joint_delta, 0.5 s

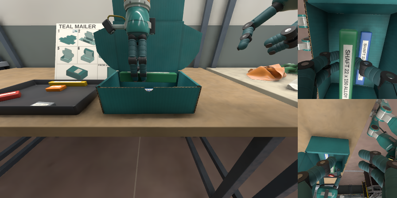R joints 65 82 -25 104 -58 89 28, 443 -244 970, -13 56 -82, -98 -22 0, 40, tips 0 -29 146, 12 28 146, -12 28 147. L joints 107 41 -71 93 -84 93 75, 477 25 890, -10 -1 -99, 99 0 -10, 20, tips 0 18 145, 12 -19 146, -12 -18 146. Torso joints 408. Base. Head 0 28. Camera 190 0 964, 88 0 -47, 0 -100 0

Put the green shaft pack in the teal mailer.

R500500500500500499500501t500499500i500500500m500501500 L446482471500460456499486t500475488i500523491m500522490 B500500500
